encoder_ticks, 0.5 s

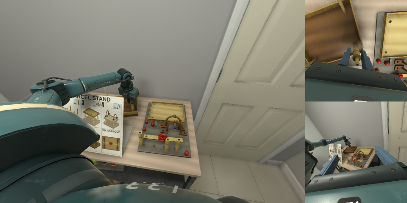R joints 1 27 37 133 -69 83 -26, 343 -233 1201, 45 89 -7, 88 -45 -12, 110. L joints 54 67 -62 80 -107 74 23, 493 478 923, 15 4 -99, 19 -98 -1, 31. Torso joints 474. Base. Head 34 40. Camera 100 48 1411, 63 43 -65, 56 -83 0
2058,2354,2474,3566,1257,2993,1747,110,2657,2808,1346,2964,835,2892,2305,31,474,0,0,2048,2438,2507

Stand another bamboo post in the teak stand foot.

2057,2354,2474,3566,1258,2993,1747,110,2719,2871,1390,3111,867,3005,2356,33,474,0,0,2048,2436,2506
